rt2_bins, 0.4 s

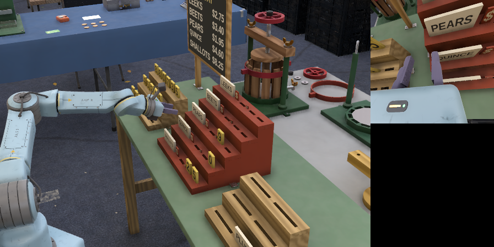R 721 -112 134, 71 -60 -37, -65 -76 -1, 39. Base. Camera -555 -861 893, 77 42 -48, 47 -88 -3

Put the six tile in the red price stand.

0 172 168 135 128 128 128 117 128 128 128
